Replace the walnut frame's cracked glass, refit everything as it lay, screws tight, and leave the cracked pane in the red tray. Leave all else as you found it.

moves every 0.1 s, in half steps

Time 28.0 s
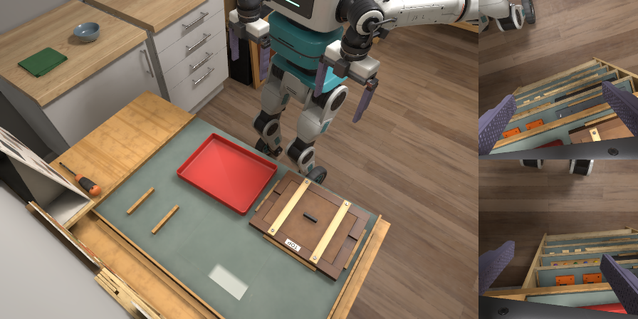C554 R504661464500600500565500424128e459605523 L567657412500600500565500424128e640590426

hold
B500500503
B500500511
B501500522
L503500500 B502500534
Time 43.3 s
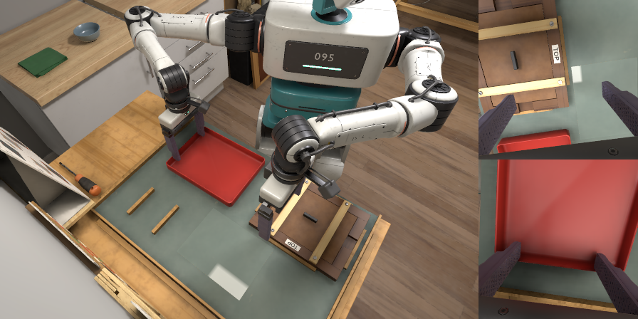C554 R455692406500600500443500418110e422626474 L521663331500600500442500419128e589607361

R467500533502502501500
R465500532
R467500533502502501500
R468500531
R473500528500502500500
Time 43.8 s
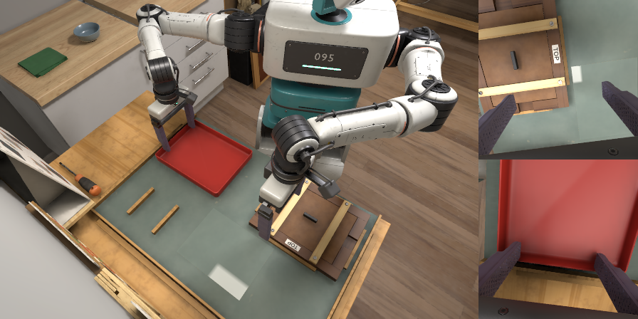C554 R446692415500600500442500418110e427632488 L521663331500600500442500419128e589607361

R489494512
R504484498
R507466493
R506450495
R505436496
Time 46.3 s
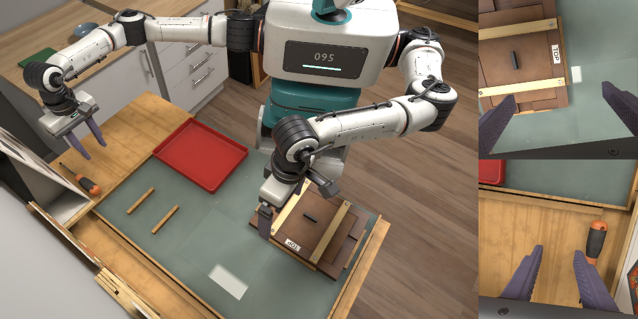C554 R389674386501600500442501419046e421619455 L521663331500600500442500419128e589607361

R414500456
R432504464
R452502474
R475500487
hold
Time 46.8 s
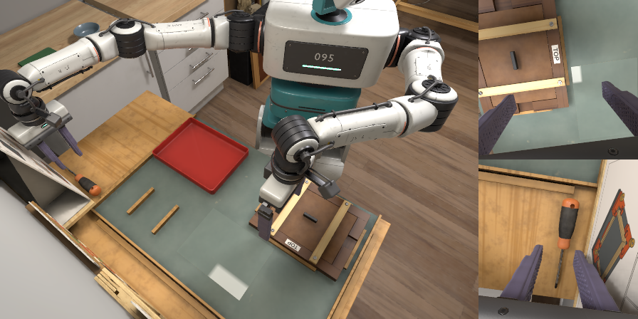C554 R375675380501600500442501419046e423615436 L521663331500600500442500419128e589607361

R498500499
hold
R500504497
R497522498
R493544495500502500500
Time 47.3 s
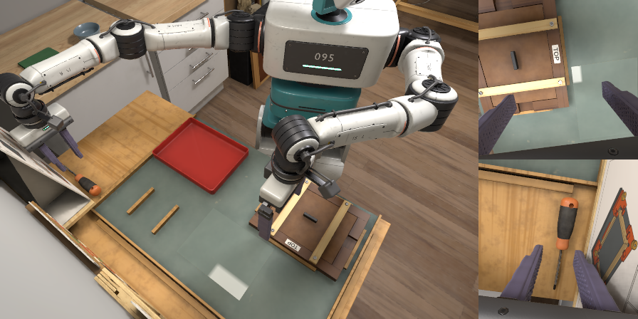C554 R375677379500600500442500419046e423616436 L522663331500600500442500419128e589607361

R493564493
R491572491
R493564495
R497556498
R497556498
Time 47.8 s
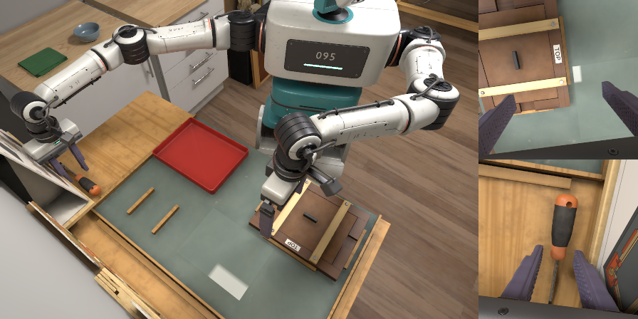C554 R373691378497600495441494419045e423621437 L522662332500600499442499419128e589607361

R497558500509500494460
R499560502512500494460
R500560503514500490460 L490506493
R500560503515498489460
R502560504516498487460
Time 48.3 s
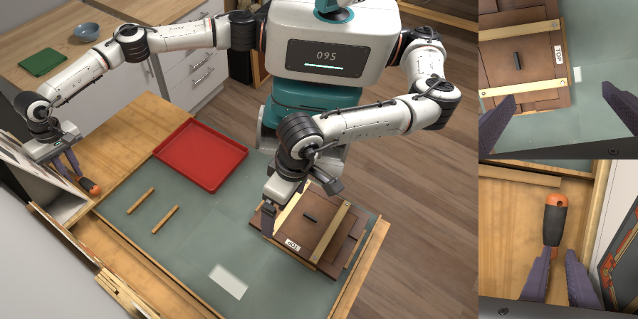C554 R371692376493599491440488421010e422622439 L523662332499600499442499419128e590607361

R511560520522498486478
R500498483501496498513 L492504497
L493506495
hold
R506504502506500495500
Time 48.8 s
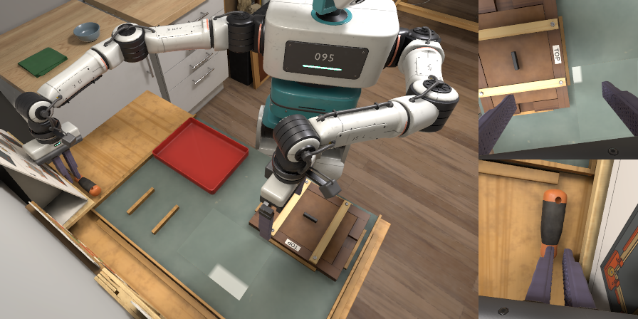C554 R371692375493599489440487421014e422622442 L522663331500600500442500419128e590607361

hold
R501502498
R501496498
R504494501504500498526
R505492503
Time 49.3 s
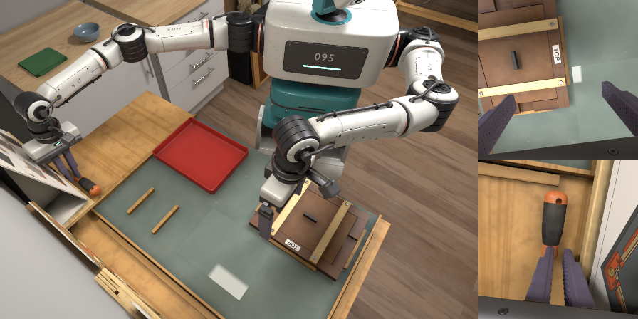C554 R371692375494599489440488421014e422622442 L522663331500600500442500419128e590607361

R505492506502498501500
R507492507
R510496507499500502500
R509496504498498503500
R509496509498498503500
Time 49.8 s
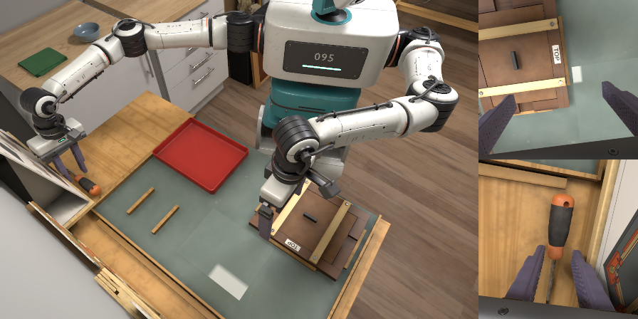C554 R373690377491599488442485420040e421622447 L522663331500600500442500419128e590607361

R509496509496500502500
R507498507496500502500
hold
hold
hold
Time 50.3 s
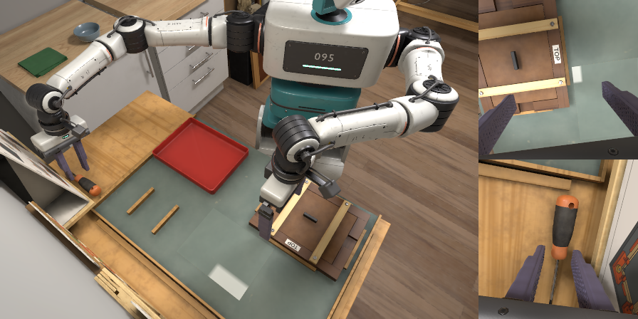C554 R374690378490598486442483420040e420622452 L522663331500600500442500419128e590607361

R500502500501500498496
R498506499
R498510499500498500500
R498512499
R498510499
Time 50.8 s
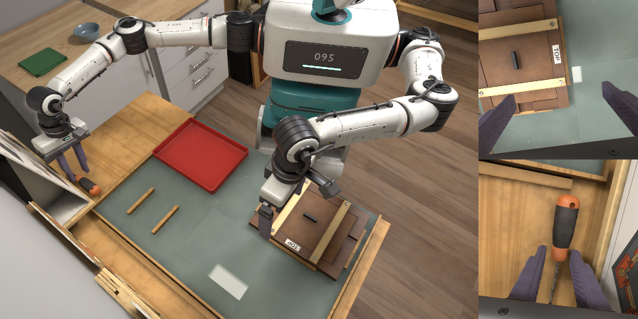C554 R374692378490599486443483420036e420622451 L522663331500600500442500419128e590607361

R498510499
R498510499
R498510499
R500510497
R500510497
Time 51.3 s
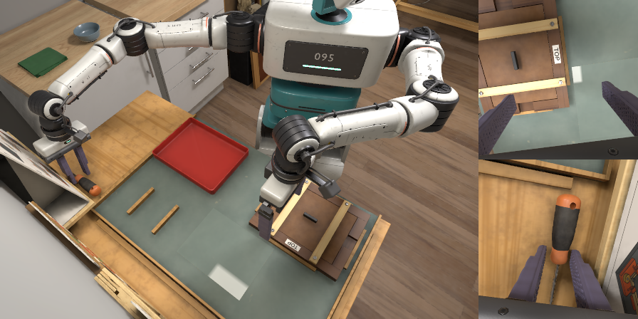C554 R374695378490599486443483420036e421623450 L522663331500600500442500419128e590607361

R498510499
R498510499
R498510499
R500512497
R501510498
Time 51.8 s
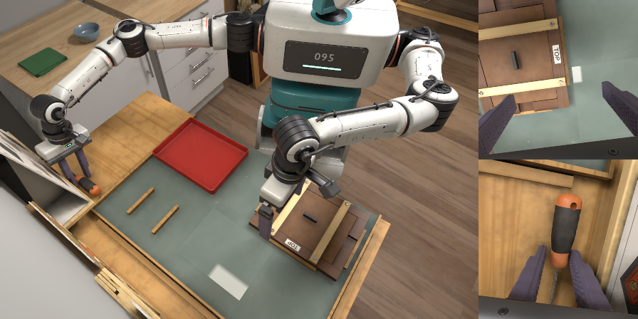C554 R374698377490599486443483420036e421623449 L522663331500600500442500419128e590607361

R500504500
hold
hold
R500500500500500500464
hold
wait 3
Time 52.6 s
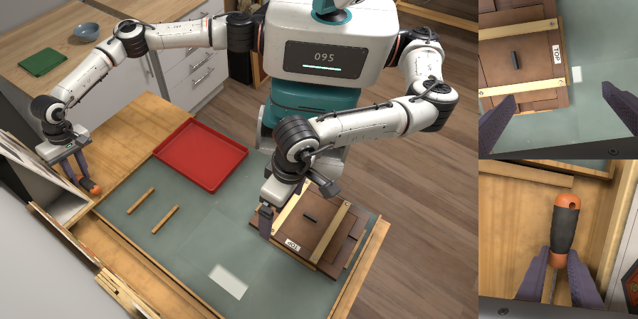C554 R373698377490599486443483420027e421623449 L522663331500600500442500419128e590607361

hold
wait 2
R504476505 L511492505503482507460
R509452511 L525482513504460515460
R518434516 L539472518509444521460
R527432514501498498500 L545468522514434525500e606498482
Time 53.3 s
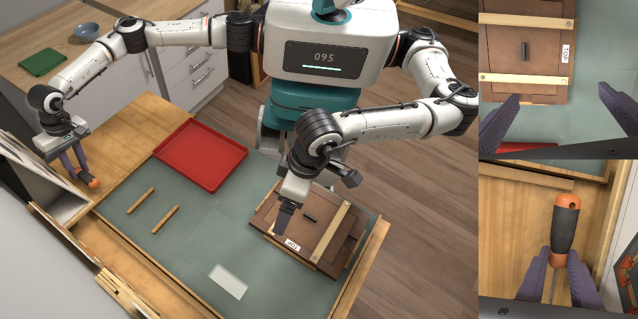C554 R376689379490599486443483420027e420622454 L527659334490599501466498406107e603607357

R544438507501496496500 L544466524519430526460e612500491
R569448500501496491500 L544464524524430525470e606504499
R595462491502494487500 L547464524530430524500
R613476482502490484500 L547464524531432522500
R621484478500490483500 L547464524534434522500
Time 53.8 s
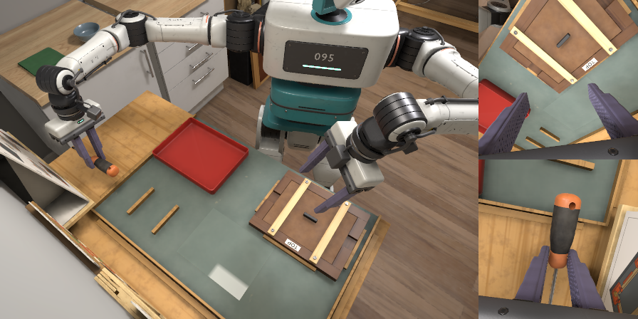C554 R397676378499599486446488416027e420621458 L539650340464593507530519406088e632608358

R624486478498490482500 L547462524537436521500
R624484478498490482500 L545464522542438520500e590512532
R624482478499490480500 L545464522545440520500e582508536
R625482476499490480500 L545462522548442519500
R625482476498488482500e502488477 L545464522549446518500
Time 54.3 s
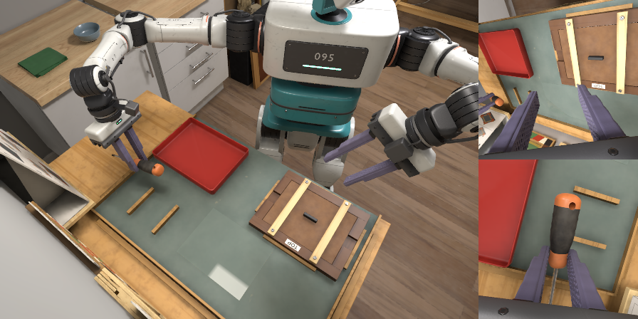C554 R431672372517598486453496412027e420620455 L552639347440579512567558453058e657612367

R624482478497490483500e502486477 L539470518541456515500
R621482478498490482500e503486468 L528478512530470509500
R621482478498490482500 L513488506517486504500
R622482476496490482500 L502496501506496502500
R621482478496490482500
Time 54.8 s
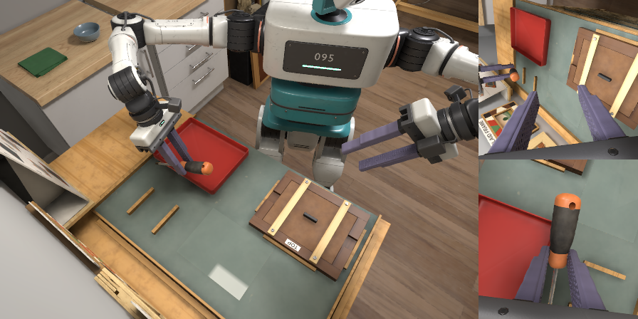C554 R465667366533593487462500408027e421617446 L559634350430570514569571486058e667614374

R621480478497490480500
R621480478496492482500
R621482478496492482500e515484447
R621480478496490482500
R621480478496492482500
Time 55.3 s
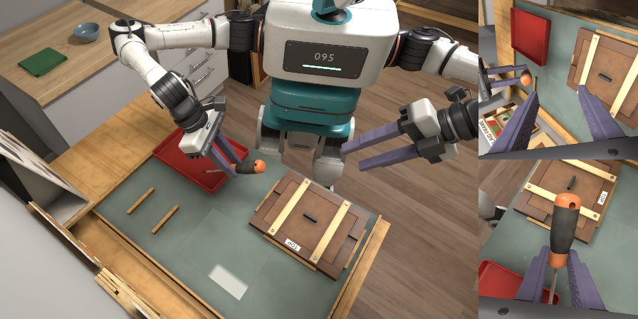C554 R499661361549586488470503405027e425613431 L559634350431571514569571486058e666614374

R621480478496492482500
R619478477493492483500
R617480477493492483500e534494438
R610482480494492484500e537492441
R586484483495494487500
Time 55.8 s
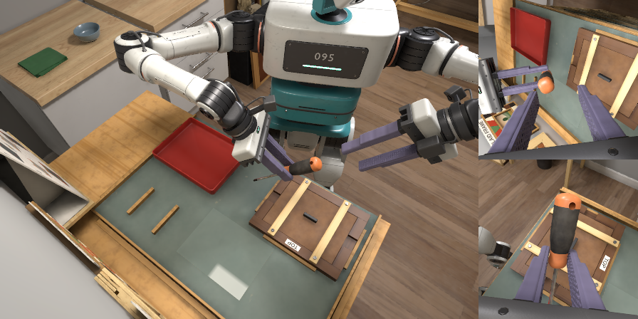C554 R531656355562577489479503402027e434612414 L559634350431571514569571486058e666614374

R559488486495498489500
R529494491
hold
R500500500
hold
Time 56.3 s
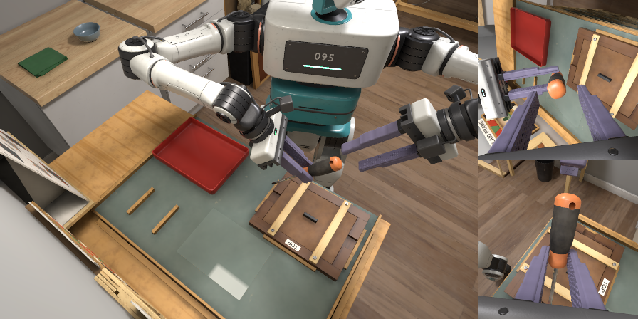C554 R540655353566574488480502402027e437612409 L559634350431571514569571486058e667614374

B500500499
B500500492
B500500477
R497498500 B500500461
B500500448
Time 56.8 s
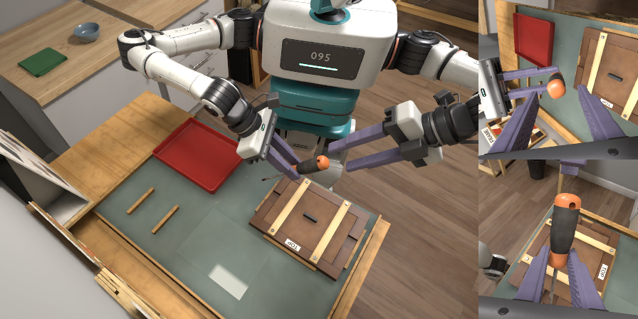C554 R531655356564574482471502404027e435612418 L549634350432570520568571480058e661614367

R497500500 L497500500 B500500439
L497500500 B500500434
R499500502 B500500433
B500500435
B500500442
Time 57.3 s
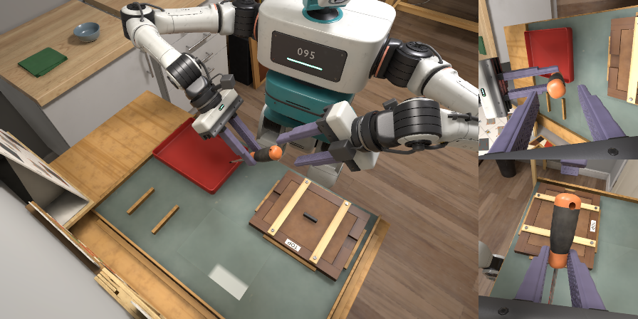C554 R506655366558574466448502414027e429612450 L523634356439571537560571464058e635614345

B500500453
B500500467
R501500498 L503500500 B500500482
hold
R504500498500498500500 L504500498
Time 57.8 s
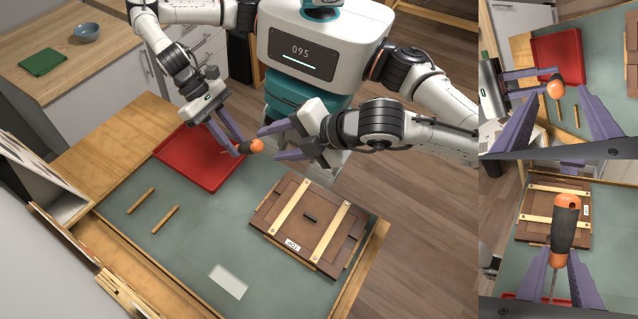C554 R499655371555574462441502419027e429612464 L514634360443571542557571459058e623614337

hold
L500500500
hold
hold
hold
R500502500 L486516510
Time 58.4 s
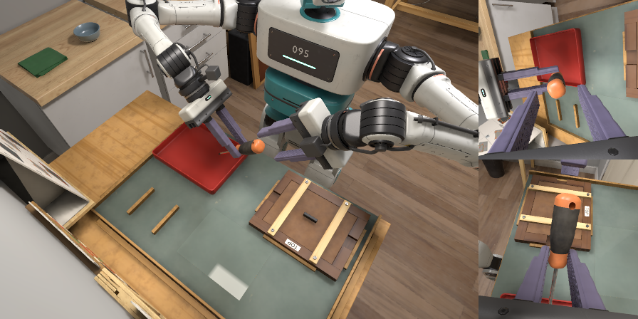C554 R499655371555574462442502419027e429612464 L515634359443571542557571459058e623614337

R500504500499500502500 L471534521
R498506499498502503500 L459548530
R498504499 L455554532
L460548528
L468538524
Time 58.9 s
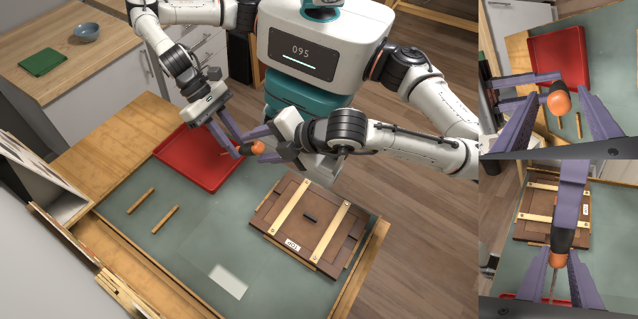C554 R499656371554575461441500419027e429612464 L504646367443571542557571459058e616618335

R502500501 L474530519
L481522513
L490514507
hold
hold
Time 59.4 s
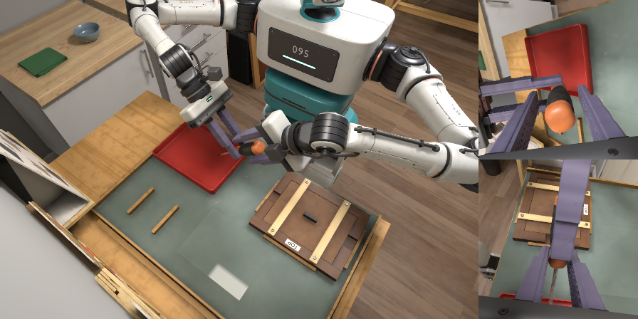C554 R499656371554575461441500419027e429612464 L500652370443571542557571459058e612620334

L502500501500500500460
L500500500500500500460
L500500500500500500460
L500500500500500500460
L500498500500500500465
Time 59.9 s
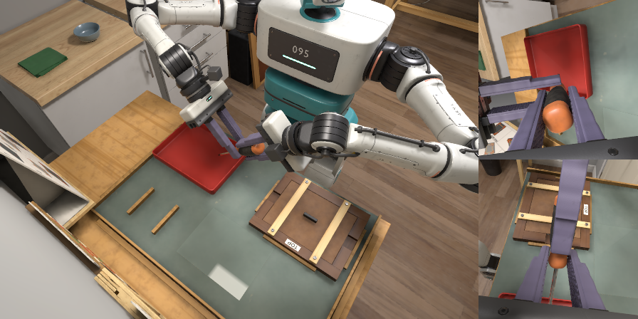C554 R499656371554575461441500419027e429612464 L500652370443571542557571459031e612620334

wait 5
R500502500500500500527
hold
hold
hold
hold
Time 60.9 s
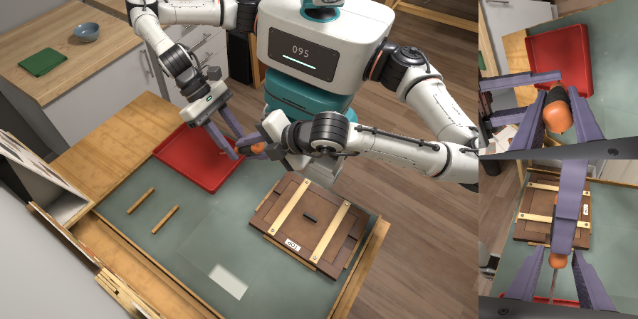C554 R499656371554574461441500419052e429612464 L500651370443571542557571458031e612619334

hold
hold
hold
R495492504
R486480510
R476466517 L502500497493506503500
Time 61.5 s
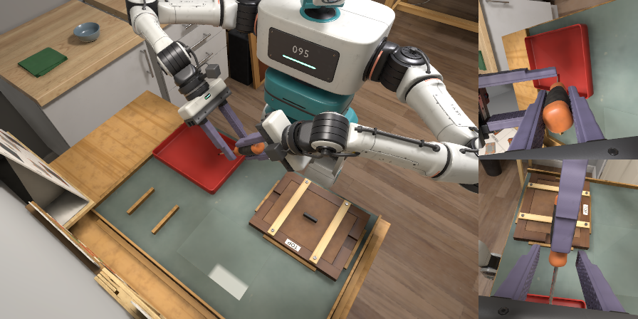C554 R497654372554574461441500419054e428612466 L500652370443571542557571459031e612619334

R468454524 L506500492481520506500e497490500
R468456524 L510498483466536510500
R474466519 L514496473452552512500
R485478511 L516494467445566515500
L519494467440576516500
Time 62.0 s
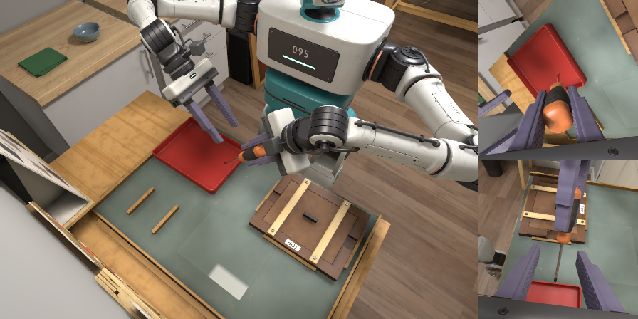C554 R490644377554574461441500419054e428610472 L503651364451579536525553419031e609617334

L520494465440582516500e478486499
R500500500 L519492462442584513500e476484500
L519494462446588511500e473486500
L521494463450590509500e474484501
L521492463452592505500e476482503
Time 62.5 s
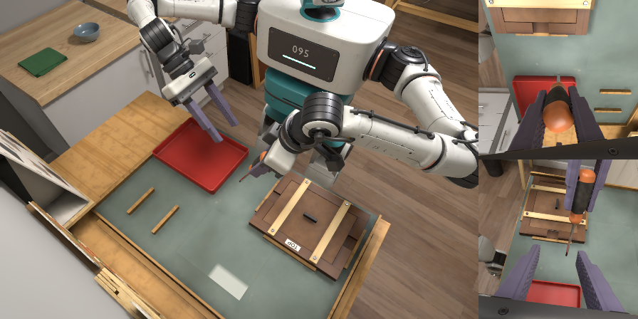C554 R490644377554574461441500419054e428610472 L509649354467591525447504416031e602614334

L521492463456594503500
L519492462460596501500
L519492462462596498500
L521492463466598496500e475484504
L521492463470600494500e483468507
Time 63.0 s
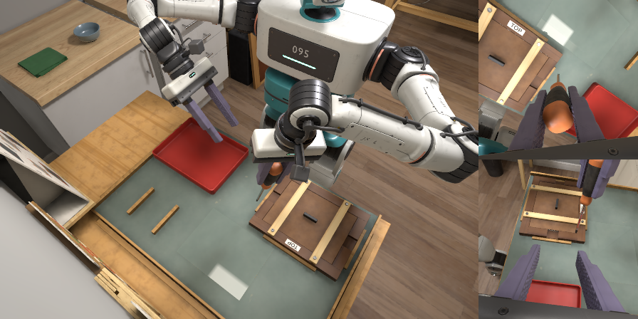C554 R490644377554574461441500419054e428610472 L515647344485598512401486495031e594610335

L518492464474596491500e489454512
L519492467480588491500e492448514
L514492473485572490500e494460513
L511494481491552491500e494476508
L506496487493532495500e498484506
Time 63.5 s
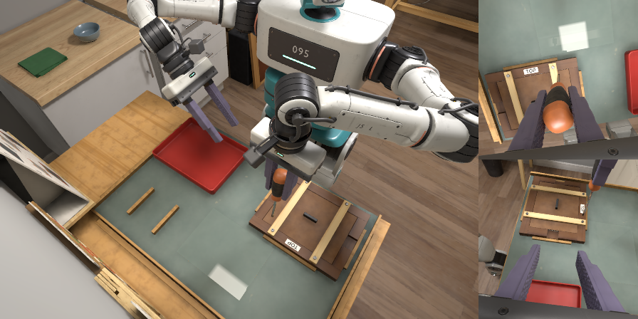C554 R490644377554574461441500419054e428610472 L519645336499600501424499565031e592599338

Le500490503
L500500500500502500500
hold
hold
L501518496
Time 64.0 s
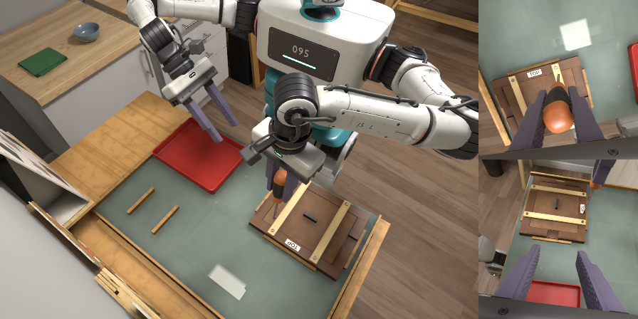C554 R490644377554574461441500419054e428610472 L519645335500600500427500569031e592598338

L500538490
L500542490
L500536493
L499526494
L500520497
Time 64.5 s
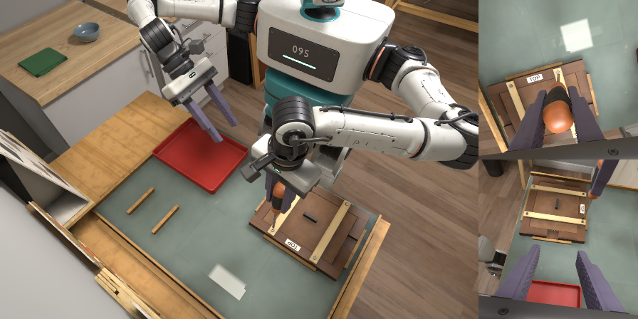C554 R490644377554574461441500419054e428610472 L519655333500600500427500569031e593603336

L500516500
L500514500500498500500
L499510502500484500500
L499508502501462498500e500494503
L499510502501432498500e500490503
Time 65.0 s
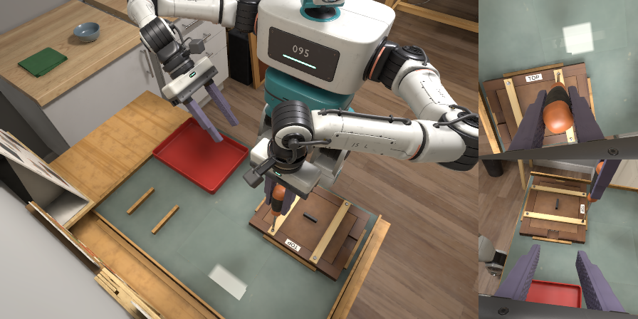C554 R490644377554574461441500419054e428610472 L519657333500600499419500558031e593604336

L499510502503404500500e502494501
L500508500503392500500e502494501
L500508500503388500500e500492503
L499508502501388498500e499488504
L499508502501390498500
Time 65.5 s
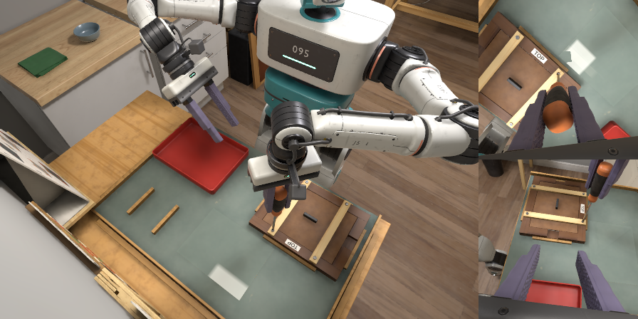C554 R490644377554574461441500419054e428610472 L519657333499600500407499464031e593600337

L498508499501390498500
L498506499501388498500e498490503
L500506500501388498500
L501506498501388498500e501486506
L501506498501388498500
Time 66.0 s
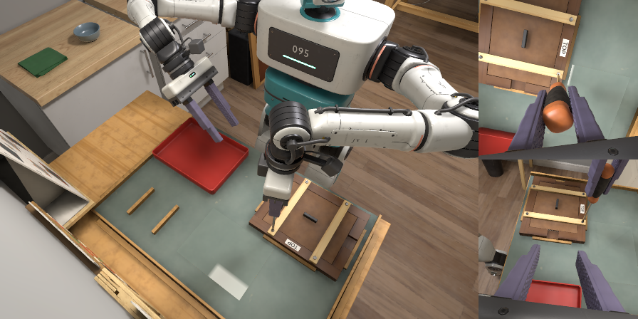C554 R490644377554574461441500419054e428610472 L518657333500600500485500401031e593597338

L501506498501388498500
L501506498501390498500e501486506
L503506500501390498500
L503506500501388498500e500484507
L503506500501388498500
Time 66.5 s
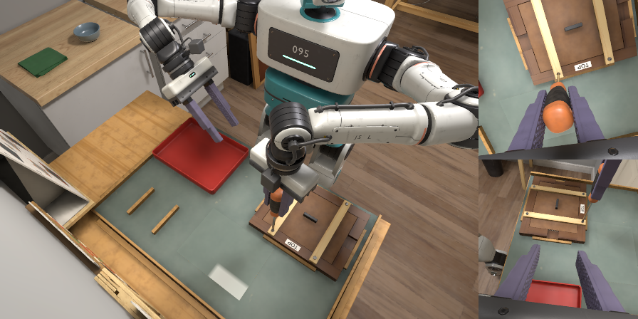C554 R490644377554574461441500419054e428610472 L519657332499600500579500438031e594593340

L503506500501388498500e498484506
L503506500501394498500
L502506501501420498500
L502506501501448498500e498492506
L502506501503474500500
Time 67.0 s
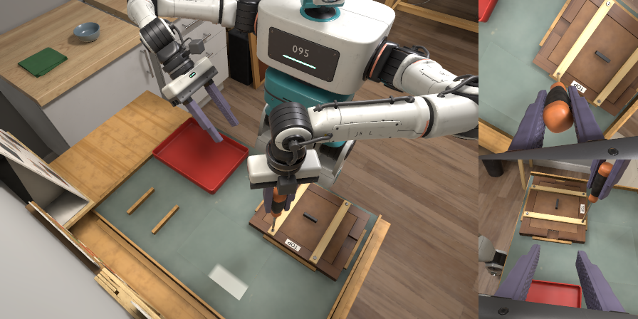C554 R490644377554574461441500419054e428610472 L519657332500600499599500516031e593590342

hold
hold
hold
L500500500
L500490500
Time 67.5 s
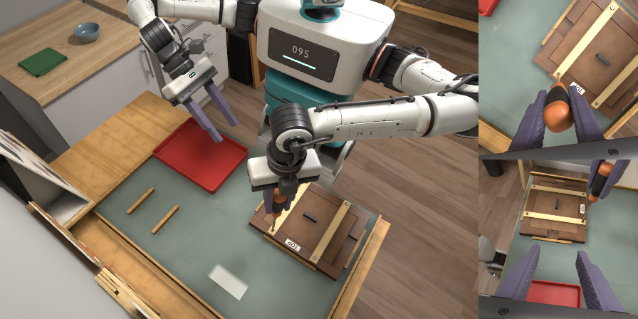C554 R490644377554574461441500419054e428610472 L519657332500600500598500519031e594589342

L500472500501506498500
L504458498500518500500
L510468493499544502500
L518488488500572500500e515504496
L523498485500592500500e517510493
